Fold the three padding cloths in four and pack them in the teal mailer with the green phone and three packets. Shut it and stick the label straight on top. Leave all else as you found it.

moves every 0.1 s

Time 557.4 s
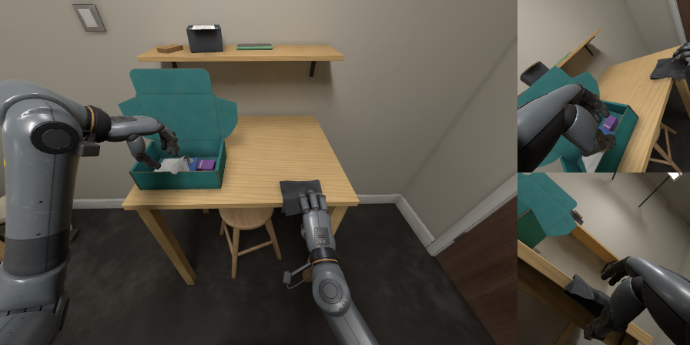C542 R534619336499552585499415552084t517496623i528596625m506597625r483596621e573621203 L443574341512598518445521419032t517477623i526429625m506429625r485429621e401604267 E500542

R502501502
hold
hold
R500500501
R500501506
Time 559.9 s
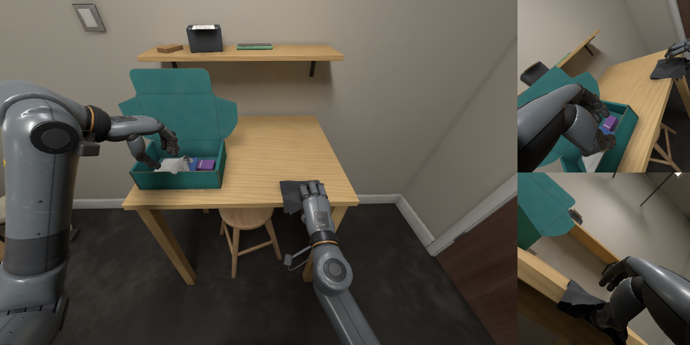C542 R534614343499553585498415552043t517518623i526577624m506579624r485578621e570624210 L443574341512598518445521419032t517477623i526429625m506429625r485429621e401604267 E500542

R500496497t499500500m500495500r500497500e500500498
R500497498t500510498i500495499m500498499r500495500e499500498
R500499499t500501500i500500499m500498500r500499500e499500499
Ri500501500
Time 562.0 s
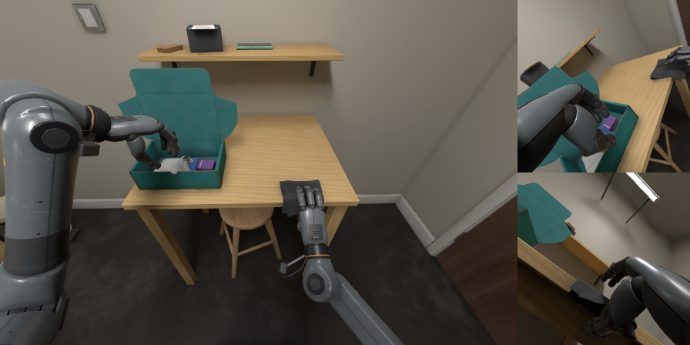C542 R532620344499534594499406534075t517501624i528592625m506592625r483592621e586621220 L443574341512598518445521419032t517477623i526429625m506429625r485429621e401604267 E500542

R500500510
R500500510t500502500i500498500m500498500r500498500
R500499506t500504500m500499500
R500496501t500502500m500498500
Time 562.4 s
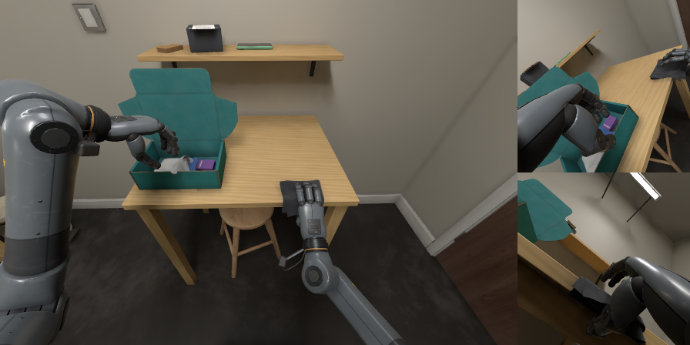C542 R532620348499534594499406534072t517502624i528591625m506591625r483591621e586622223 L443574341512598518445521419032t517477623i526429625m506429625r485429621e401604267 E500542

R500495499t500504500i500498500r500495500
R500496499t500499500i500499500r500500499
R500497500t500499500i500501500r500501500
R500499500i500501500
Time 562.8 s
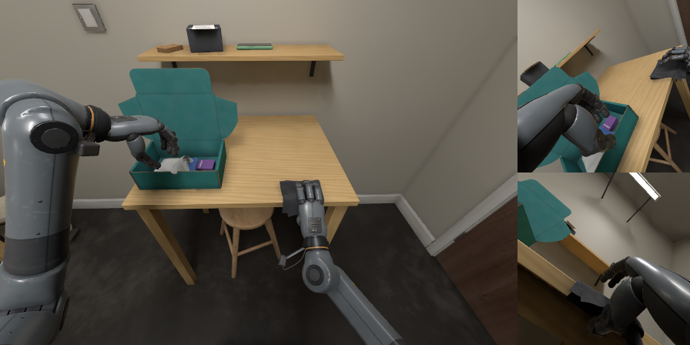C542 R532619348499534594499406534070t517504624i527590625m506591625r484590621e585622223 L443574341512598518445521419032t517477623i526429625m506429625r485429621e401604267 E500542

hold
hold
R500500497t500501500i500499500r500496500
R500500495t500506500i500497500m500498500r501494500
R500499494t500501500i500499500m500499500r500497500
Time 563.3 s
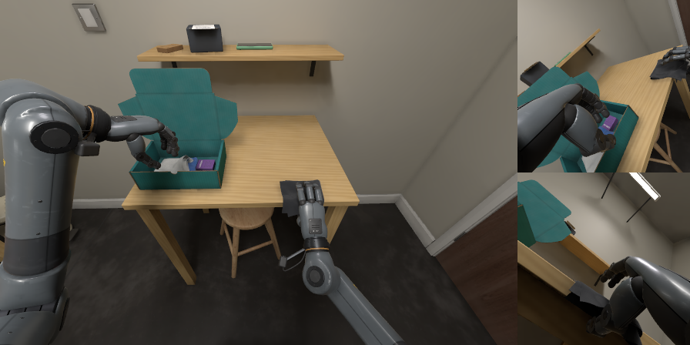C542 R532619347499534594499406534069t517504624i527589625m506590625r484587621e586622222 L443574341512598518445521419032t517477623i526429625m506429625r485429621e401604267 E500542

R500499494t500507500i500496500m500497500r500497500
R500498495t500501500i500498500r500499500
R500498496t500503500i500498500m500499500r500497500
R500498496t501511500i500493500m500496500r500496500
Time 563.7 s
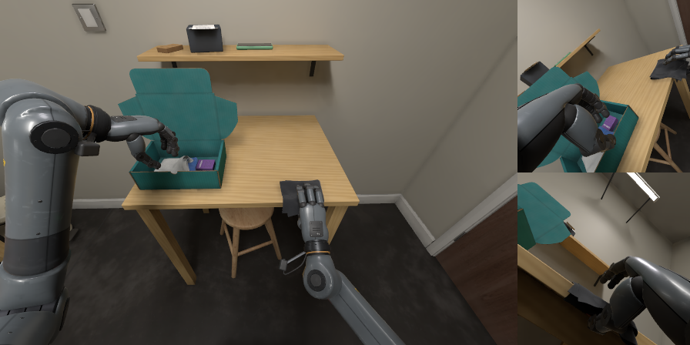C542 R532618345499534594499406534063t517508624i527586625m506588625r484585621e586621220 L443574341512598518445521419032t517477623i526429625m506429625r485429621e401604267 E500542

R500498496t501517499i499490500m500495500
R500496496499500500500t501524496i499486499m500491499r500497500
R500496497498500500500t499497500i500499500m500497500e494501492
R500496498498500500500m500498500
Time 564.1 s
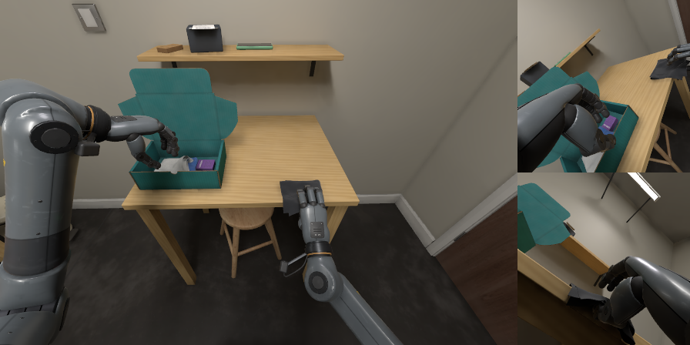C542 R532617343499536593499407536034t518527622i526574624m506580624r484581621e585621218 L443574341512598518445521419032t517477623i526429625m506429625r485429621e401604267 E500542

R500495498498500500500t499493501i500499500m500498500r500497500
R501496499497500500500m500495500r500495500
R501496499497500500500t500503500m500495500r500495500
R500496499497500500500m500495500r500496500
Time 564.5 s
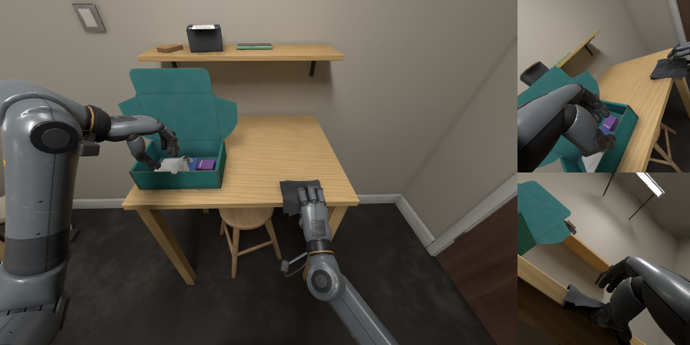C542 R532615342499539592499408539040t517519623i526574624m506577624r485576621e583622215 L443574341512598518445521419032t517477623i526429625m506429625r485429621e401604267 E500542

R500496499497500500500t500503500i500499500m500501500r501494500
R500495499497500500500t500501500m500498500r500499500
R500496499t500503500i500499500m500499500r500495500
R500498500499500500500t500499500i500501500r500502500
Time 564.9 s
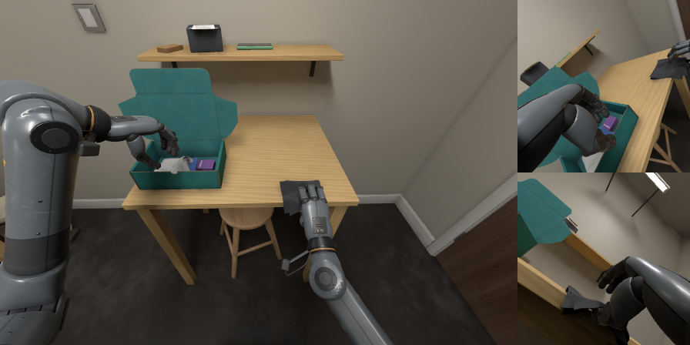C542 R532613342499543590498410543036t517521623i526573624m506574624r485573621e579623213 L443574341512598518445521419032t517477623i526429625m506429625r485429621e401604267 E500542

R500499500i500501500
hold
Rr500501500
Rt500502500i500498500m500497500r500497500
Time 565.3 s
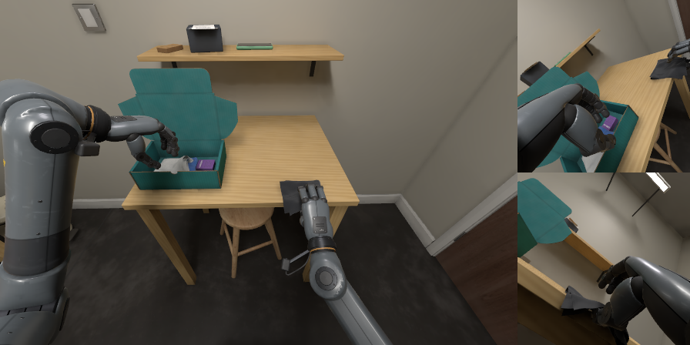C542 R532613342499543590498410543038t517520623i526574624m506574624r485574621e579623213 L443574341512598518445521419032t517477623i526429625m506429625r485429621e401604267 E500542

R500501500t500504500i500496500m500495500r500495500
R500502499499500500500t500504500r500495500
R500502499t500504500i500496500m500495500r500495500
R500502499t500504500i500496500m500495500r500495500
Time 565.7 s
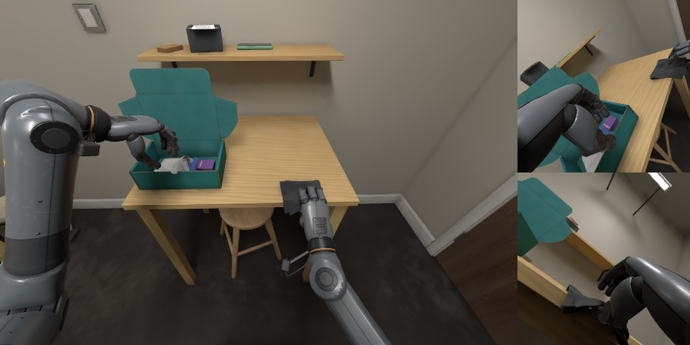C542 R532614341499544590498410544028t517524623i526569624m506568624r486568621e578623212 L443574341512598518445521419032t517477623i526429625m506429625r485429621e402604267 E500542

R500502499499500500500i500496500m500495500r500495500
R500502499t500504500i500496500m500495500r500494500
R500502499t500504500i500496500m500495500r500494500
R500503499499500500500t500504500i500496500m500495500r501494500
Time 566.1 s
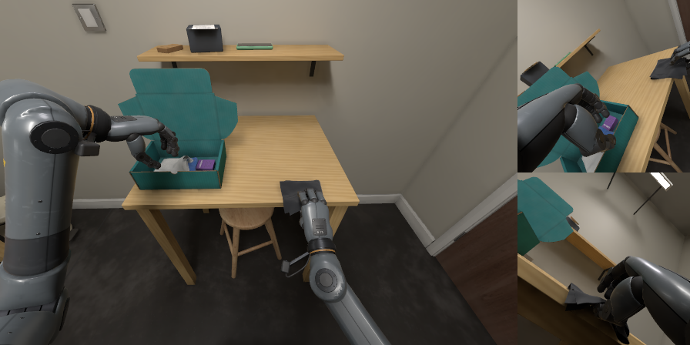C542 R532615341499545589498411545018t517529623i525564624m506562625r486561621e579622212 L443574341512598518445521419032t517477623i526429625m506429625r485429621e402604267 E500542

R500502499t500504500i500496500m500495500r501494500
R500502499t500504500i500496500m500495500r501494500
R500502499t500504500i500496500m500495500r501494500
R500502499499500500500t500504500i500496500m500495500r501494500
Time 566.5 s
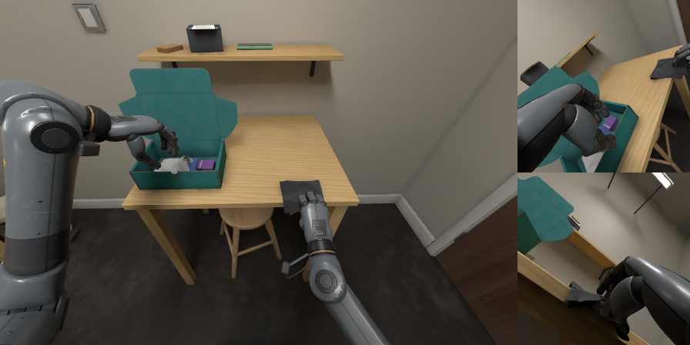C542 R532616341499546589498411546008t517533623i525560625m506556625r487554621e579622211 L443574341512598518445521419032t517477623i526429625m506429625r485429621e401604267 E500542

R500502499t500504500i500496500m500495500r501494500
R500502499t500505500i500495500m500495500r500495499
Rt500505500i500495500m500495500
Rt500505500i500495500m500495500
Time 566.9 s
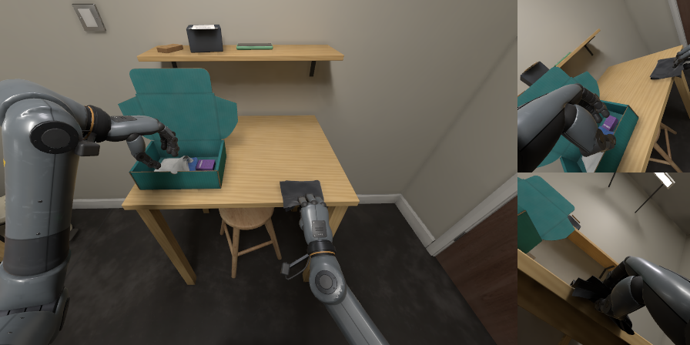C542 R532617340499546589499411546001t516536624i524555625m506552626r487548621e579622211 L443574341512598518445521419032t517477623i526429625m506429625r485429621e401604267 E500542

Rt500507500i499494500m500495499
Rt500503499i499493499
Rt501510497i500494498m500495497
Rt502522492i499488495m500491495
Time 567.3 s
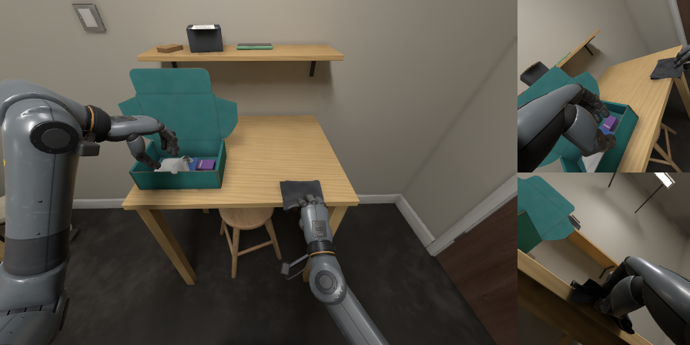C542 R532617340499546589498411546000t516535625i524552625m506551626r487548621e579622211 L443574341512598518445521419032t517477623i526429625m506429625r485429621e401604267 E500542

Rt504532487i499484493m500489494
Rt505536484i499483492m500488493
hold
R500497500499500500500
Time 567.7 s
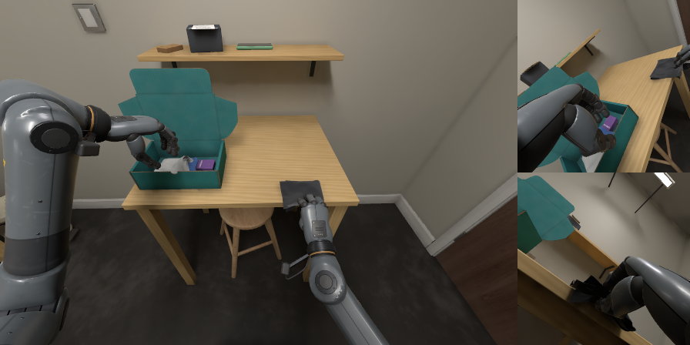C542 R532617340499546589498411546000t516536625i524552625m506551626r487548621e579622211 L443574341512598518445521419032t517477623i526429625m506429625r485429621e401604267 E500542

R500493501498499500500t505535485
R500490502498498500500
R500488503498498500500
R500486504498497500500
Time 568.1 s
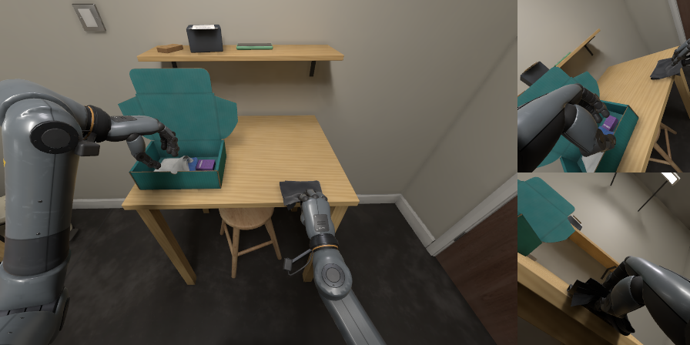C542 R532612341496549587497413549000t516536625i524552625m506552626r487548621e574623210 L443574341512598518445521419032t517477623i526429625m506429625r485429621e401604267 E500542

R500485504498497500500
R500483504498497500500e487503503
R500482504498497500500e508502512
R500482505497494499500e529499520
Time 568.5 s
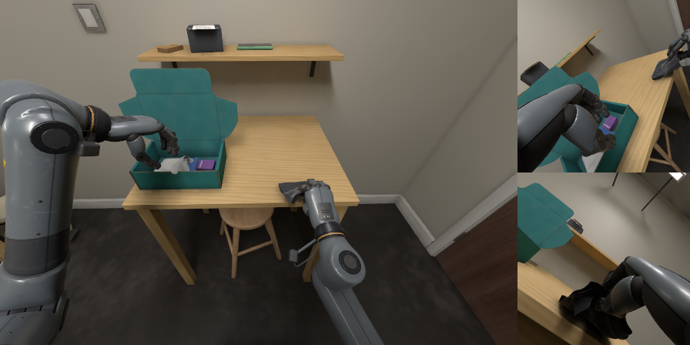C542 R532605343491552585494415552000t516536625i524552625m506551626r487548621e570625211 L443574341512598518445521419032t517477623i526429625m506429625r485429621e402604267 E500542

R500483506496491499500e545494527
R500482507496490499500e553487531
R499482507497489499500e553481533
R499481508497488499500e550476532
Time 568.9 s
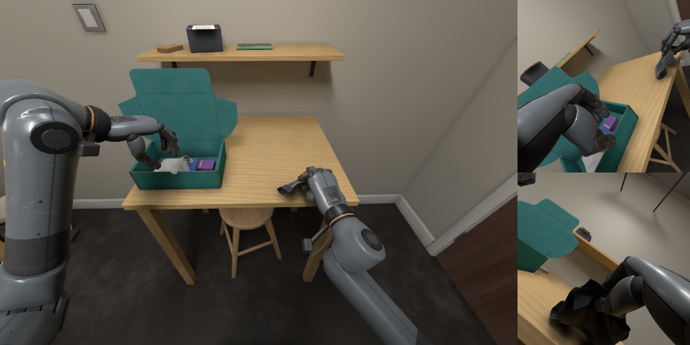C542 R531597346479557580484418554000t516536625i524552625m506551626r487548621e591620224 L443574341512598518445521419032t517477623i526429625m506429625r485429621e401604267 E500542

R500481508496488499500
R500481509496488499500
R499481509497488499500
R498481509497487499500
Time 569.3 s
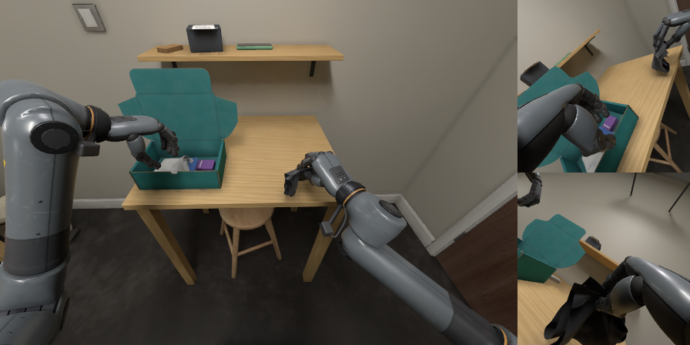C542 R530589350466561571472421555000t516536625i524552625m506551626r487548621e609606238 L443574341512598518445521419032t517477623i526429625m506429625r485429621e401604267 E500542

R498481509496487499500
R499482510497487498500
R498483510498486498500
R497484509498486498500
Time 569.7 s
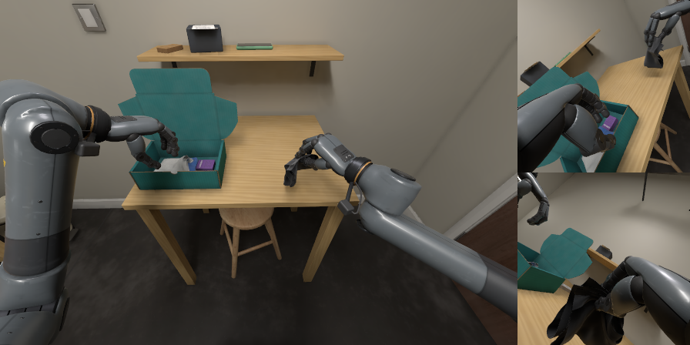C542 R529582354454565560459424551000t516536625i524552625m506551626r487548621e621586248 L443574341512598518445521419032t517477623i526429625m506429625r485429621e401604267 E500542

R497484509498486498500
R497484510499486499500
R497485510499486499500
R497486509498487498500
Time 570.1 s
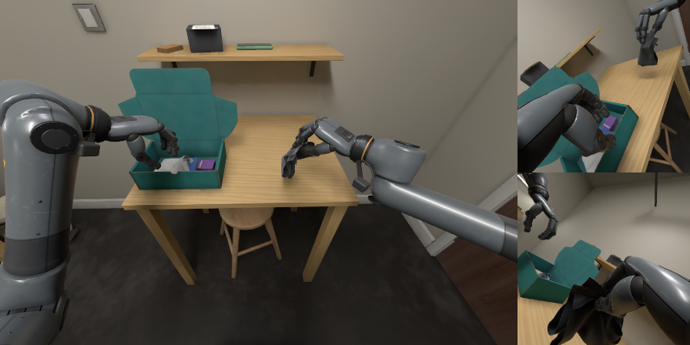C542 R527576358444568548447426543000t516536625i524552625m506551626r487548621e624567257 L443574341512598518445521419032t517477623i526429625m506429625r485429621e401604267 E500542

R497486509498488498500
R496487509499489499500
R496489509499490499500
R497490508499490499500
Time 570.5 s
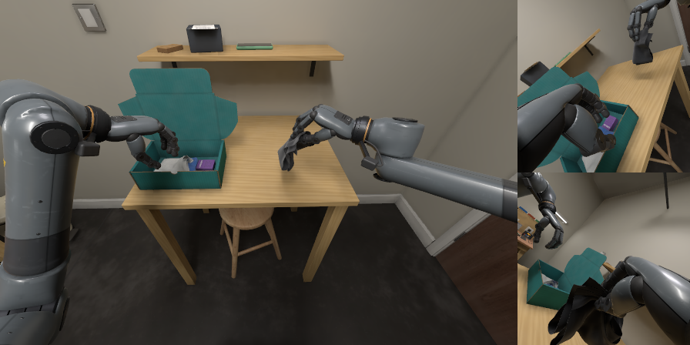C542 R526571361439570537440428535000t516536625i524552625m506551626r487548621e622553265 L443574341512598518445521419032t517477623i526429625m506429625r485429621e401604267 E500542

R497490506499491499500
R497492505499493499500
R497494505500494499500
R498496504500496499500
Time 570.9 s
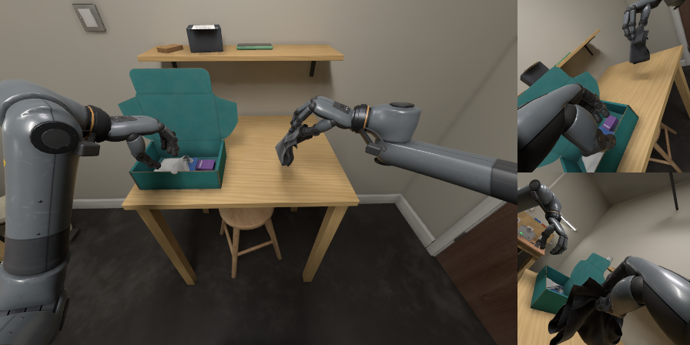C542 R525567364436571530435429529000t516536625i524552625m506551626r487548621e620549271 L443574341512598518445521419032t517477623i526429625m506429625r485429621e401604267 E500542

hold
hold
hold
hold
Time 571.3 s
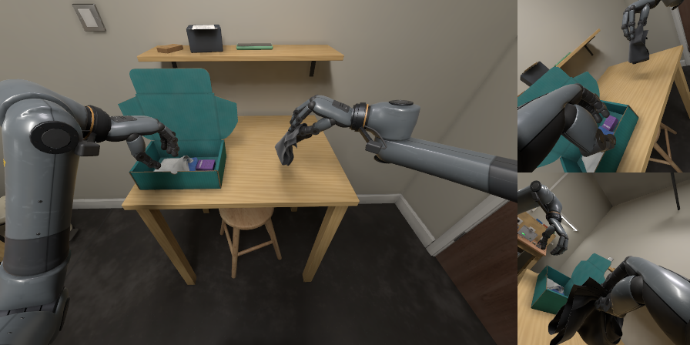C542 R525567364436571529435430529000t516536625i524552625m506551626r487548621e619549272 L443574341512598518445521419032t517477623i526429625m506429625r485429621e401604267 E500542

hold
hold
hold
B501500504
B504500516
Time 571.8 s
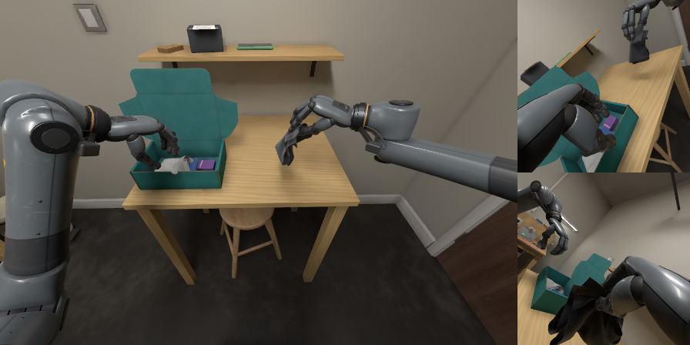C542 R525567364436571529435430529000t516536625i524552625m506551626r487548621e619549271 L443573341512598518445521419032t517477623i526429625m506429625r485429621e401604267 E500542

R500500500500499500500 B508500533
R498500501 L498501501 B511501550
L497501501 B514501561
R497500500 B516501567
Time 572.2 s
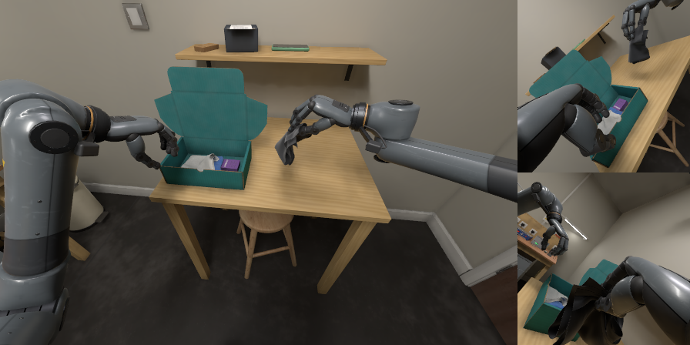C542 R524567364436571529435430528000t516536625i524552625m506551626r487548621e620549268 L442574341512598518445521419032t517477623i526429625m506429625r485429621e403604268 E500542

L499500499 B516501569
B516501569
B515501564
B514501556
